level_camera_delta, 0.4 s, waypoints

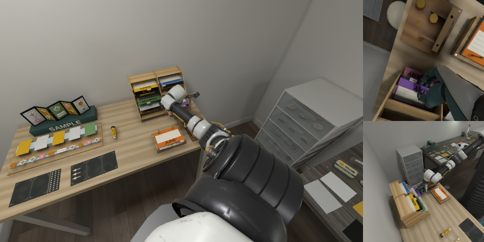R -24 644 709, -13 48 87, 7 88 -47, 13, tips 15 33 124, 24 60 125, 6 61 125, -10 40 66, -21 39 59. Base. Head -55 48. Camera 710, 0 74 67, 100 0 0

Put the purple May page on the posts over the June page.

R501498500500500500493t500504500i500496500m500496500r500500500l500500500 B500500500
